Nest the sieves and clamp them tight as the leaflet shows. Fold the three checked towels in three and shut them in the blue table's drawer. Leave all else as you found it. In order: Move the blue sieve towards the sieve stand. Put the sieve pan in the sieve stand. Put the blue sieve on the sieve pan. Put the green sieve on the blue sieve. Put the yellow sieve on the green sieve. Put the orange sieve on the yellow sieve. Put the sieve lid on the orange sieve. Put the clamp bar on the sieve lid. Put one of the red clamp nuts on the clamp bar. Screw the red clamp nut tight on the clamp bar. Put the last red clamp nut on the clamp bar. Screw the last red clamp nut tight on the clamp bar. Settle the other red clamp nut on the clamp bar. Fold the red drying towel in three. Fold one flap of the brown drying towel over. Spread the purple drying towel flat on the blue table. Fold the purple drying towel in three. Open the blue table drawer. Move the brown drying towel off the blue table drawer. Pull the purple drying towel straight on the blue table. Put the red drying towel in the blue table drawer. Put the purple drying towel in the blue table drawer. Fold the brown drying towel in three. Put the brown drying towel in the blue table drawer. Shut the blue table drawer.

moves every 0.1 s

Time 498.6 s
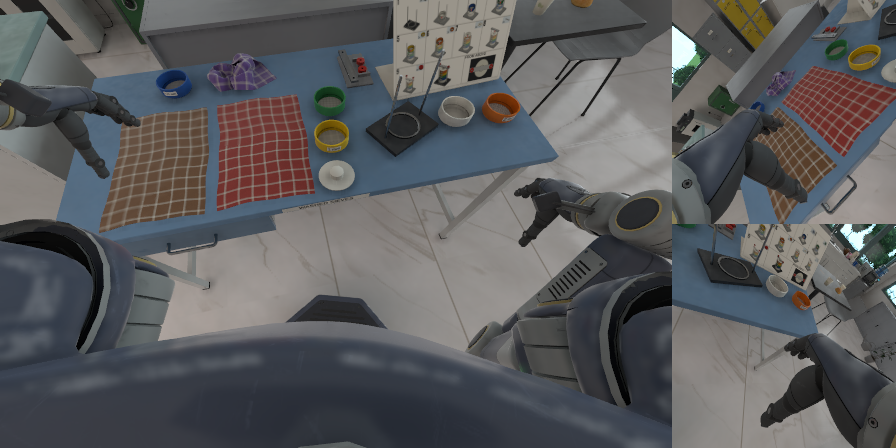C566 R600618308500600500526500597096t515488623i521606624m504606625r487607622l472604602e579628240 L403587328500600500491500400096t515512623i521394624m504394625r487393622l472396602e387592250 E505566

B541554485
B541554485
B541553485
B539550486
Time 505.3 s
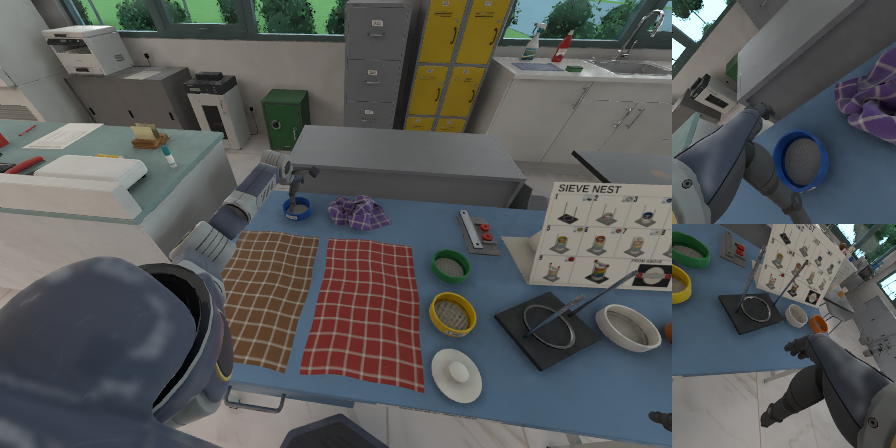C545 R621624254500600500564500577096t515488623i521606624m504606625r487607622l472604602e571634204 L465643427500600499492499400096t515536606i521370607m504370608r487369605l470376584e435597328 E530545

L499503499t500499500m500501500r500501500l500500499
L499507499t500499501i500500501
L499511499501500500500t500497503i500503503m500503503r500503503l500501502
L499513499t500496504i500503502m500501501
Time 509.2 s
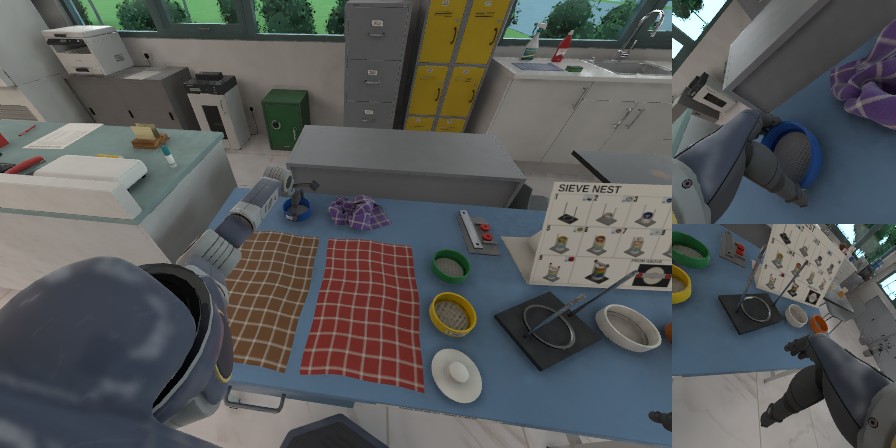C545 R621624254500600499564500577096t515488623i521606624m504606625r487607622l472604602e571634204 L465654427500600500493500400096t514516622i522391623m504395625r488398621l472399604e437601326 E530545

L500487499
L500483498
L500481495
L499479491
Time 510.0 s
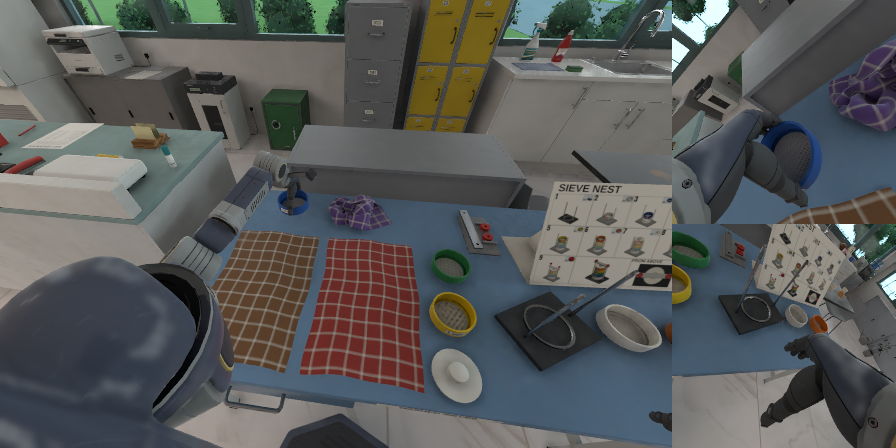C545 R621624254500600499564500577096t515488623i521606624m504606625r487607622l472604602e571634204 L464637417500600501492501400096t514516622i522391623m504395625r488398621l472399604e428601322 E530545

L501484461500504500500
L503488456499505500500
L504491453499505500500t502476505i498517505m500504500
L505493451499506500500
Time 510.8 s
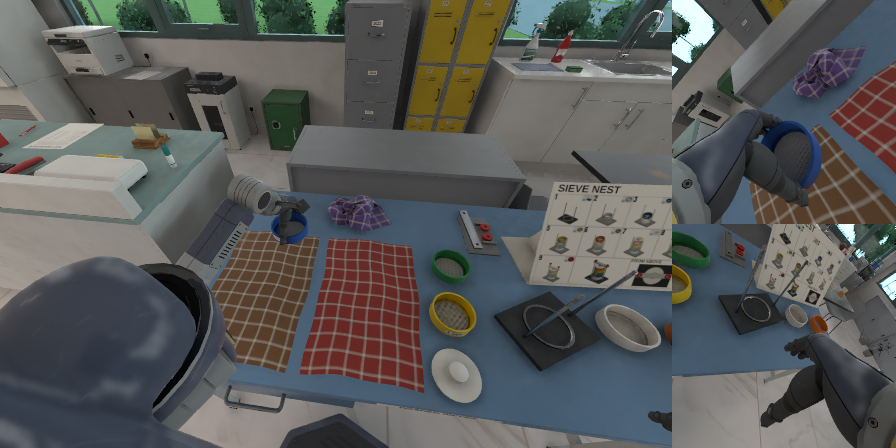C545 R621624254500600500564500577096t515488623i521606624m504606625r487607622l472604602e571634204 L468631377500600501476501403096t515517621i521390623m504395625r488398621l472399604e418614298 E530545

L504495462499505499500t500489503i499510503m501500500e498510477
L503497473499504499500t500487504i499511504e499507484
L502499483499503500500t500478505i499514504m500502500
L501499492t500474506i500515504m499504500
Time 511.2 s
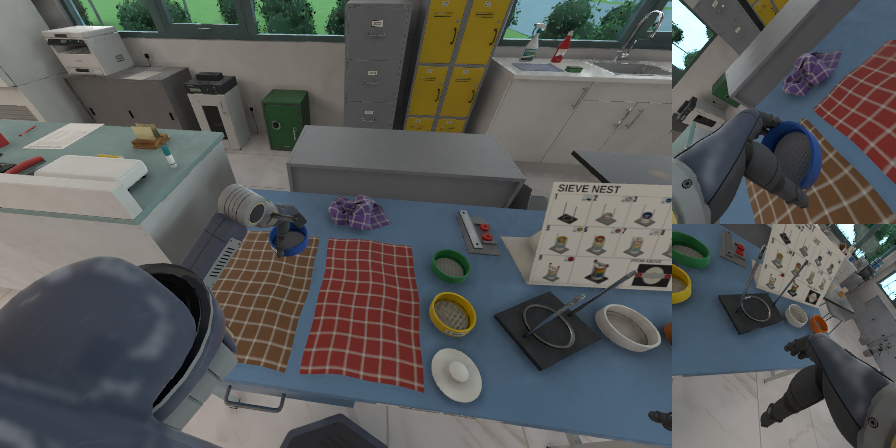C545 R621624254500600500564500577096t515488623i521606624m504606625r487607622l472604602e571634204 L469630367501600501471501404096t515517621i520392623m505395625r488398621l472399604e417618291 E530545

L500499497
Lm500505501
Lt500484504i500511504m500503501
Lt500489503i500509503m500501500
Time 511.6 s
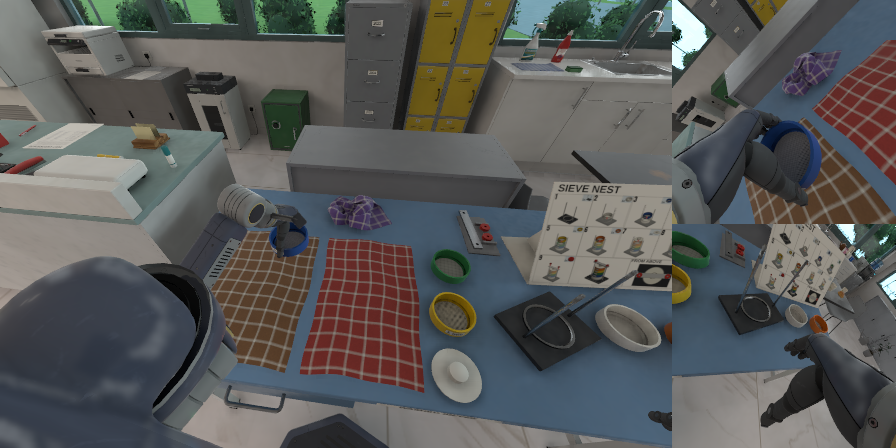C545 R621624254500600500564500577096t515488623i521606624m504606625r487607622l472604602e571634204 L469629367500600500470500404096t515515622i521390623m504394625r488398621l472399604e417618290 E530545

Lt500492502i500509503
L499500499t500493502i499508503m499500500
Lt500487504i499512504m500501501
Lt500479505i499515505m500504501
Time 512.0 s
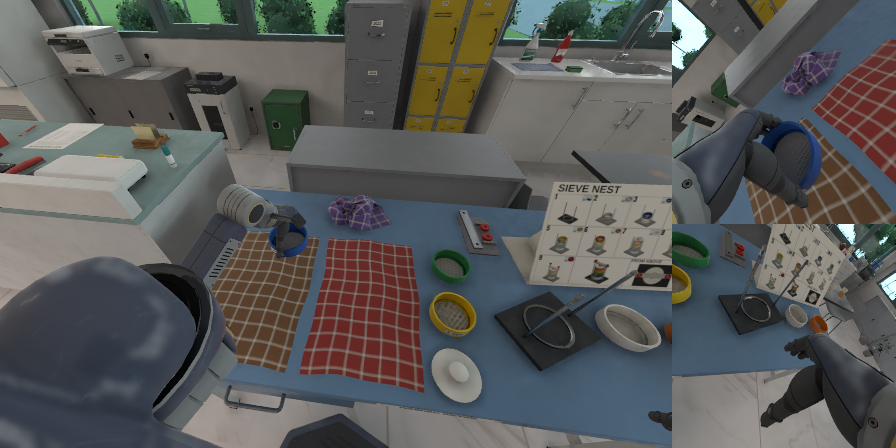C545 R621624254500600500564500577096t515488623i521606624m504606625r487607622l472604602e571634204 L468630367500600500470500404096t515517621i521392623m504395625r488398621l472399604e417618290 E530545

L500500499t500476506i499516505
hold
Lt501476505
R500497499 L500497499m500505500
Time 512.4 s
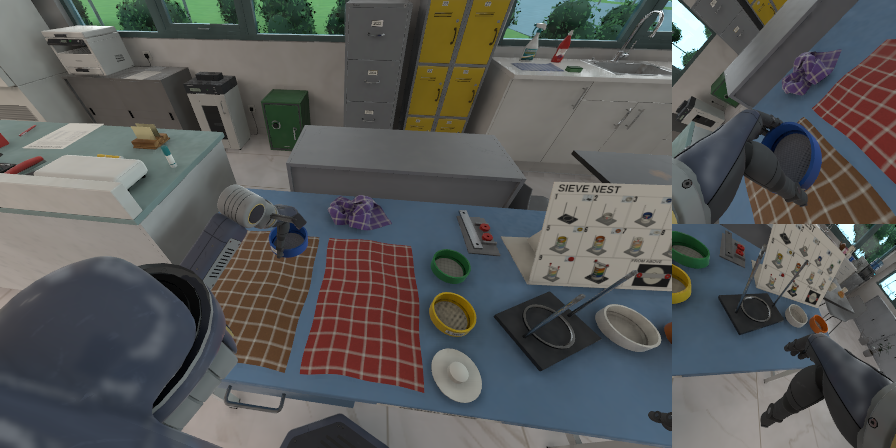C545 R621624254500600500564500577096t515488623i521606624m504606625r487607622l472604602e571634204 L469630367501600500470500404096t514515622i521392623m504395625r488398621l472399604e417618290 E530545

R500491499e501491500 L500490499e500490501
R500483499e499483500 L500482499e500482500
R500477499e500478500 L499477499t501485504i500512504m500502501e500478501
R499477499e502478500 L499476499t500490503i500509503m500501500e500478501
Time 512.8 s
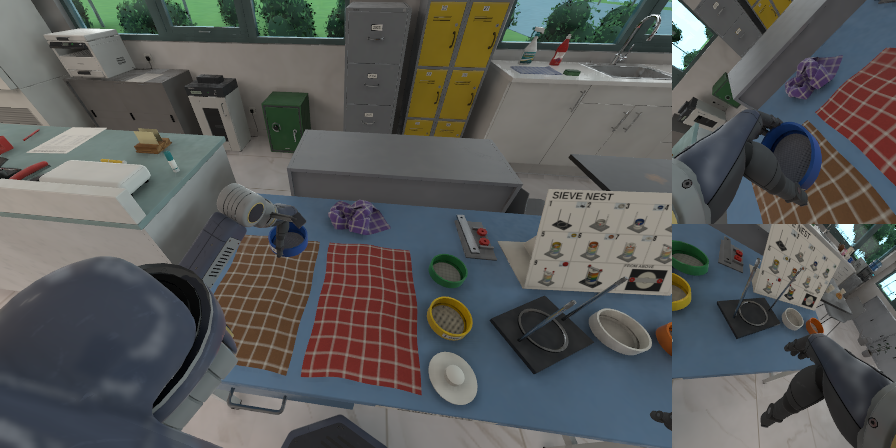C545 R621623254500600500564500577096t515488623i521606624m504606625r487607622l472604602e572635204 L468629367500600500471500404096t514515622i521392623m504394625r488398621l472399604e417619290 E530545

R499480499e499480500 L500479499t500492502i500508502m500501500e500479500
R500487499e496485501 L500487499t501493502i499506502m500500499e501485498
L500495499t501486504i499508503m500502500
Lt501479505i499513504m500504501
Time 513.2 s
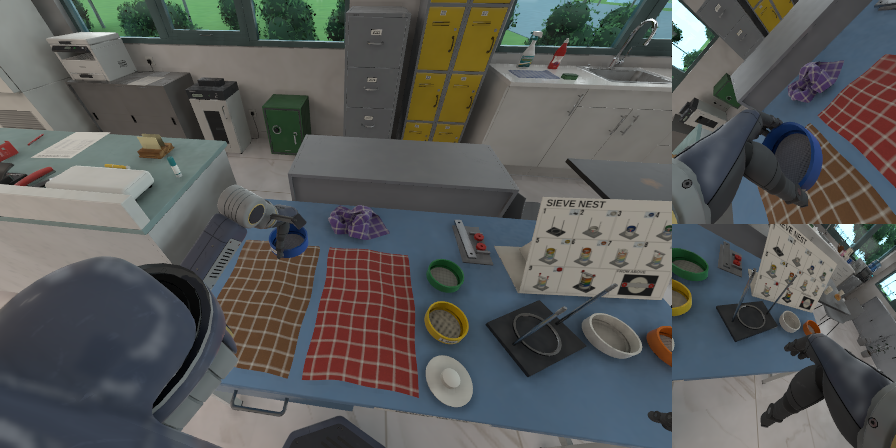C545 R621624254500600500564500577096t515488623i521606624m504606625r487607622l472604602e571634204 L469630367501600500470500404096t515516622i520393624m504395625r488398621l472399604e417618290 E530545

Lt500476505i500514504m500505501
Lt500477505
Lt500480505i500513504m500504501
Lt500487503i499510503m500502500 B500499500
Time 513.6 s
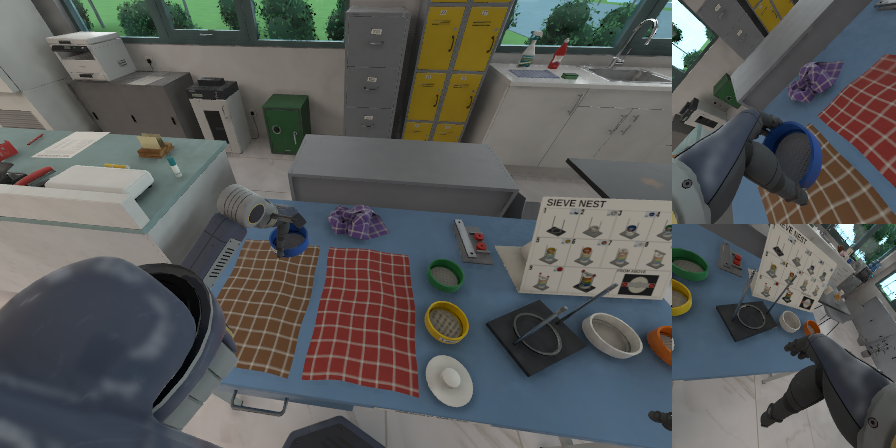C545 R621624254500600500564500577096t515488623i521606624m504606625r487607622l472604602e571634204 L469630367500600500470500404096t515515622i521392623m504394625r488398621l472399604e417618290 E530545

Lt500491502i499508502m500501500 B501494502
Lt500486504i499511504m500504501 B502487506
Lt500481505i500512504 B504479509
Lt500486504i500508503m500502501 B505471511
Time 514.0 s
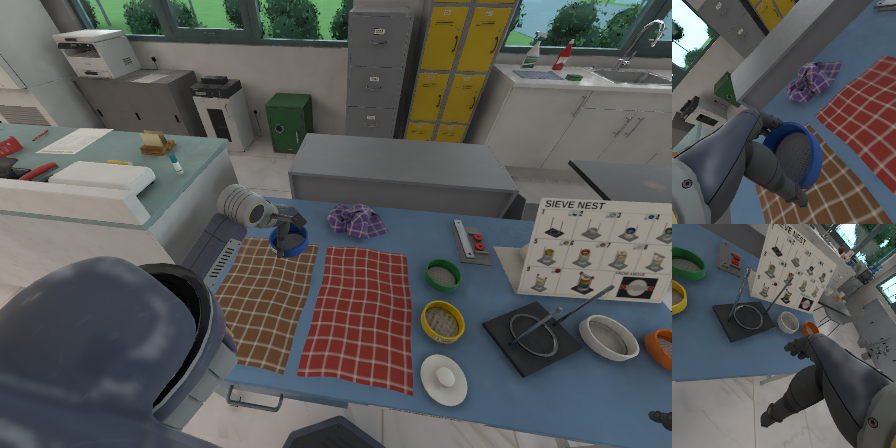C545 R622624254500600499564500577096t515488623i521606624m504606625r487607622l472604602e571634204 L469630367501600500470500404096t514516622i521393624m504395625r488398621l472399604e417618291 E530545

Lt501482504i500511503m500504500 B506464514
Lt501478505i499514504m500505501 B507458517
B509452520
Lt501477505 B510447522
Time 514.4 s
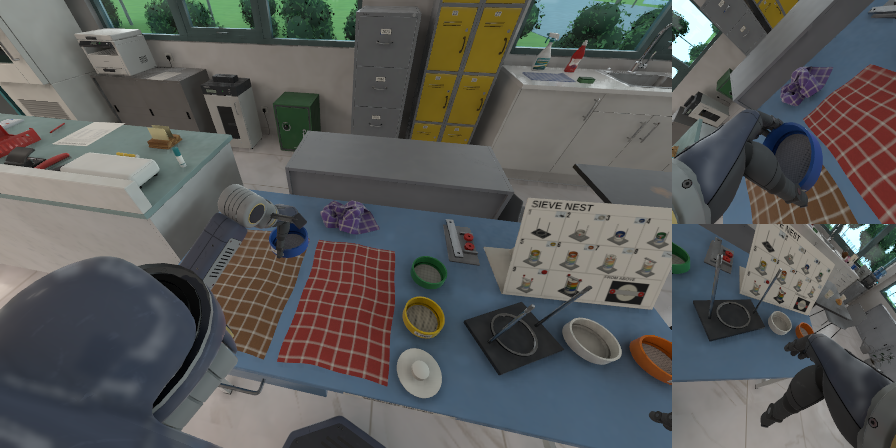C545 R622624254500600500564500576096t515488623i521606624m504606625r487607622l472604602e569634204 L469630367501600500470500404096t514516622i521393624m504396626r488398621l472399604e416618292 E530545

Lm500504500 B511442524
B511438525
Lt501479505i499512504m500503500 B512435527
Lt501486504i499509503m500502500 B512433528
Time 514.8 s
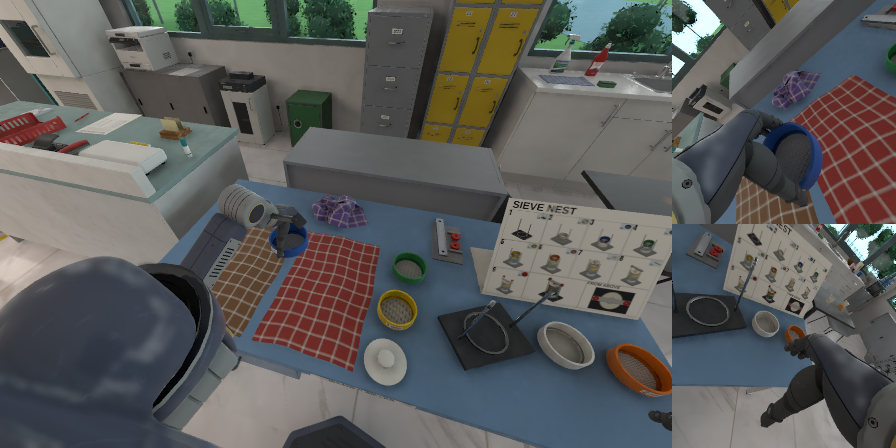C545 R621624254500600500564500577096t515488623i521606624m504606625r487607622l472604602e568634205 L469630367501600500470500404096t514515622i521393624m504395625r488398621l472399604e414618293 E530545

Lt501490503i500506502m500501500 B513431528
Lt500492502i500505502m500501500 B513430528
Lt500488503i500508502m500502500 B513430529
Lt500480505i499512504m500505501 B513432529
